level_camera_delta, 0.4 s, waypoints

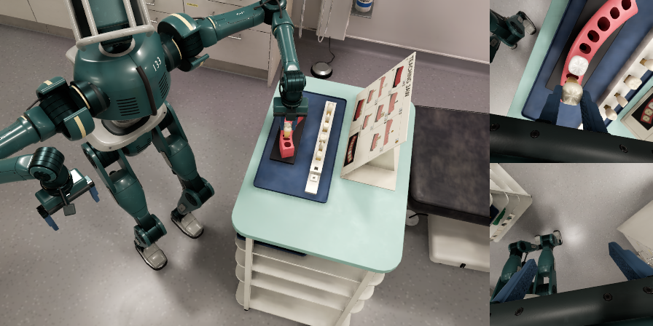R -425 1010 570, 0 100 0, -72 0 -69, 110. L 163 1171 1001, 0 100 0, 100 0 -1, 29. Base. Camera 2122, 1 81 58, 100 -1 0

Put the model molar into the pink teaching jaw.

R500500500 L501522499500498501471 B500500500
